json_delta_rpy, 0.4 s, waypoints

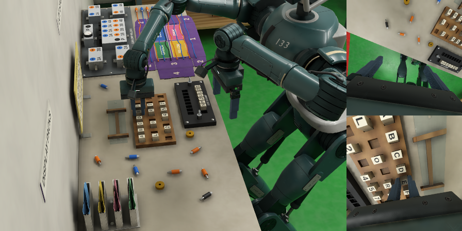R 547 -108 35, 0 -1 -100, 98 -18 1, 19. L 360 188 239, 0 0 -100, 0 -100 0, 110. Base. Camera 830 1209 1083, -23 -75 -62, -95 31 -2

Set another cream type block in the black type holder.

{"right": {"position": {"x": -17.7, "y": 5.0, "z": 47.8}, "grip": 0.00}, "base": {"forward": -0.2, "left": -0.1, "turn_left": 0.0}}
